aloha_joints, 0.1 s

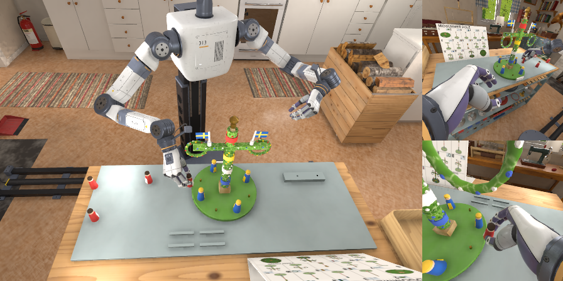R joints 8 52 -17 117 28 -61 77, 545 -302 96, 27 40 -87, 85 -52 3, 18, tips 15 29 124, 24 63 126, 6 62 125, -10 42 57, -22 41 51. L joints 23 50 -10 100 104 -75 0, 493 229 215, -30 -65 -70, -84 53 -13, 36, tips 15 -21 125, 24 -73 125, 6 -72 125, -10 -40 66, -22 -39 59. Torso joints 736. Base. Camera 1055 -495 891, -60 34 -72, 45 89 4
[0.404, 0.867, -0.170, 1.750, 1.823, -1.306, -0.007, 0.37, 0.015, -0.021, 0.125, 0.024, -0.073, 0.125, 0.006, -0.072, 0.125, -0.010, -0.040, 0.066, -0.022, -0.039, 0.059, 0.140, 0.912, -0.299, 2.042, 0.483, -1.064, 1.351, 0.19, 0.015, 0.029, 0.124, 0.024, 0.063, 0.126, 0.006, 0.062, 0.125, -0.010, 0.042, 0.057, -0.022, 0.041, 0.051, 0.736, 0.000, 0.000, 0.000]

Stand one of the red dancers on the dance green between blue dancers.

[0.404, 0.867, -0.170, 1.750, 1.823, -1.306, -0.007, 0.37, 0.015, -0.022, 0.125, 0.024, -0.073, 0.125, 0.006, -0.072, 0.125, -0.010, -0.040, 0.066, -0.021, -0.039, 0.059, 0.161, 0.789, -0.357, 2.127, 0.294, -1.228, 1.461, 0.03, 0.015, 0.036, 0.122, 0.023, 0.060, 0.125, 0.006, 0.058, 0.124, -0.011, 0.042, 0.057, -0.022, 0.041, 0.051, 0.736, 0.000, 0.000, 0.000]
